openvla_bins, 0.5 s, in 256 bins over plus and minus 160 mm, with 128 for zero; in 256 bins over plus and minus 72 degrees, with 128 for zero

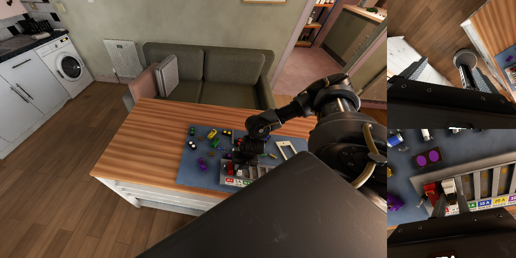R 234 198 724, 0 65 76, 99 13 -10, 25. L -577 52 184, 0 65 76, 88 -37 31, 110. Base. Head -29 50. Camera 742, 0 -64 -76

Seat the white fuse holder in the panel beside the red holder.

128 133 134 128 128 128 0 128 128 128 128 128 128 255 128 128 128 128 128
